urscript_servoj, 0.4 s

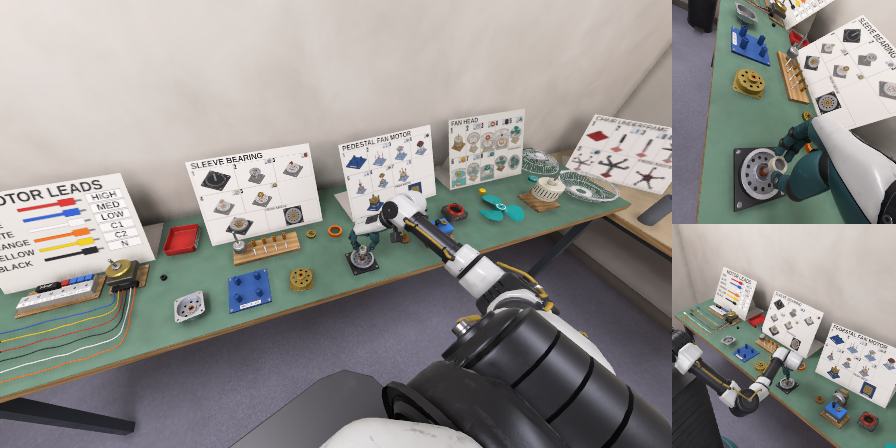R joints 3 50 97 72 -67 -38, 433 -411 79, 0 0 -100, 76 65 0, 19, tips 14 30 124, 24 64 125, 6 64 125, -10 41 61, -22 40 55. Torso joints 404. Base. Head -34 45. Camera 63 -51 708, 58 -39 -72, -56 -83 0
servoj([0.0493, 0.8696, 1.6912, 1.2602, -1.1670, -0.6689])
rq_move(205)
set_thumb([0.014, 0.030, 0.124])
set_index([0.024, 0.064, 0.125])
set_middle([0.006, 0.064, 0.125])
set_ring([-0.010, 0.041, 0.061])
set_little([-0.022, 0.040, 0.055])
set_torso([0.404])
set_base([0.000, 0.000, 0.0000])
set_head([-0.5931, 0.7861])

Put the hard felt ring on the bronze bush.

servoj([0.0516, 0.8551, 1.6748, 1.2557, -1.1631, -0.6963])
rq_move(244)
set_thumb([0.015, 0.033, 0.124])
set_index([0.023, 0.063, 0.125])
set_middle([0.006, 0.062, 0.124])
set_base([0.000, 0.000, -0.0006])
